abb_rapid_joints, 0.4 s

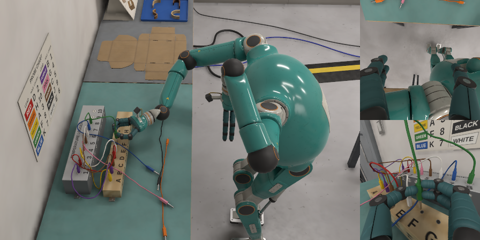R joints 92 30 -85 81 -37 -40 -152, 674 131 112, 80 60 0, 60 -80 0, 5, tips 0 -12 130, 12 10 131, -12 10 130. L joints 117 107 -35 132 -33 115 -18, 224 291 350, 0 0 -100, 0 -100 0, 126, tips 0 75 145, 12 -74 147, -12 -74 147. Torso joints 413. Base. Camera 347 1452 1449, 3 -73 -69, -100 -4 0
T_ROB_R: MoveAbsJ [91.6,29.6,-84.8,80.8,-37.2,-40.2,-151.9], vmax, fine, tool0;
T_ROB_R: g_MoveTo 5.3;
T_ROB_R: Set_thumb [0.0,-12.3,129.9];
T_ROB_R: Set_index [11.5,9.9,131.1];
T_ROB_R: Set_middle [-11.5,10.2,130.4];
T_ROB_L: MoveAbsJ [117.3,106.6,-34.6,132.0,-33.0,115.2,-17.6], vmax, fine, tool0;
T_ROB_L: g_MoveTo 126.1;
T_ROB_L: Set_thumb [0.0,75.1,145.4];
T_ROB_L: Set_index [11.5,-74.1,146.5];
T_ROB_L: Set_middle [-11.5,-74.1,146.5];
Set_torso [413.3];
Set_base [0.0,0.0,0.0];

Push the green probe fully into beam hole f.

T_ROB_R: MoveAbsJ [91.6,29.4,-85.0,80.3,-37.4,-39.9,-151.9], vmax, fine, tool0;
T_ROB_R: g_MoveTo 0.0;
T_ROB_R: Set_thumb [0.0,7.7,114.7];
T_ROB_R: Set_index [11.5,-8.1,119.1];
T_ROB_R: Set_middle [-11.5,-5.8,120.4];
Set_base [0.0,0.1,0.0];
